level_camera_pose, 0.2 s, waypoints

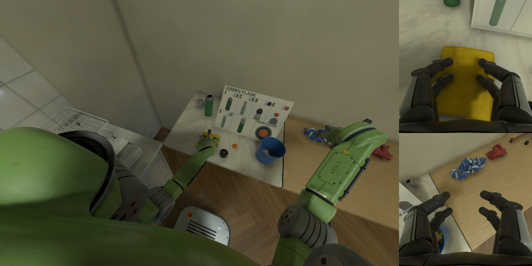R 604 499 317, 56 71 43, 61 0 -79, 56, tips 18 -36 147, 18 36 146, -18 35 146, -18 -35 146. L 68 767 485, 15 70 70, 98 0 -21, 45, tips 18 31 147, 18 -31 146, -18 -32 147, -18 31 147. Base. Camera 795, 0 82 58, 100 0 0
R651625329556571543561500421056t500500500i500500500m500500500r500500500 L517692371515570570598500479045t500500500i500500500m500500500r500500500 B500500500

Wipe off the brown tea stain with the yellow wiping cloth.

R652626330556571543561500421056t500500499 L520693382515571569598500479045m500501501r500501500
